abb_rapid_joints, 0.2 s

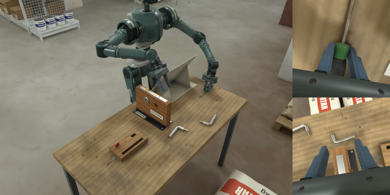R joints 96 72 -94 103 -107 62 35, 551 -379 323, 58 0 -82, 2 -100 1, 50. L joints 55 30 -76 64 -105 66 -54, 529 173 18, 2 -22 -98, -100 -9 0, 26. Torso joints 496. Base. Camera 1282 -1297 1131, -56 57 -60, 72 70 0
T_ROB_R: MoveAbsJ [96.3,72.0,-93.8,103.2,-107.1,62.1,34.6], vmax, fine, tool0;
T_ROB_R: g_MoveTo 49.6;
T_ROB_L: MoveAbsJ [55.1,29.8,-76.4,64.5,-105.0,65.5,-53.6], vmax, fine, tool0;
T_ROB_L: g_MoveTo 26.2;
Set_torso [496.5];
Set_base [0.0,0.0,0.0];

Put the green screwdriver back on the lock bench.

T_ROB_L: g_MoveTo 43.2;
Set_base [-0.1,-0.2,0.0];
